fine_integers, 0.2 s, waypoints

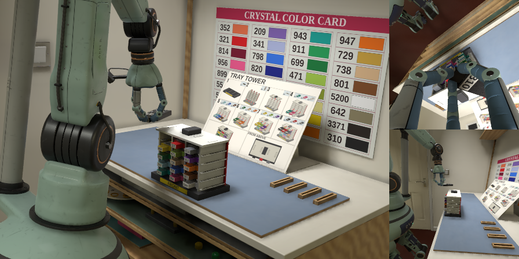R 257 163 213, 10 1 -99, 89 45 10, 14, tips 0 -9 142, 17 5 145, -17 6 145. Base. Camera -479 -871 527, 64 72 -26, 76 -65 5
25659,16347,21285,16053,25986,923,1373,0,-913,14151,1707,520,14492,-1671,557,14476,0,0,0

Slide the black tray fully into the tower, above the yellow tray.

21593,16922,18138,19271,23815,1204,0,0,-211,13754,-833,-362,12988,921,-254,12977,5,18,0
